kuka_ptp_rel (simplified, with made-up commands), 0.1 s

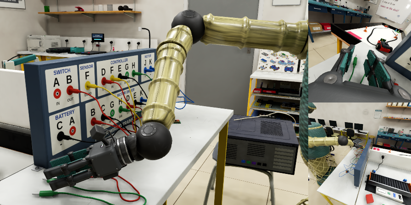R joints 98 -14 60 95 15 68 118, 684 446 906, 82 47 -33, 50 -87 0, 38. Torso joints 635. Camera 224 888 1233, 42 -87 -25, -90 -44 1

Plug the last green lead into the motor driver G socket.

PTP_REL {A1 -0.54, A2 -0.38, A3 -0.24, A4 -1.13, A5 -0.25, A6 -0.54, A7 -0.06}
GRIP(20.9)
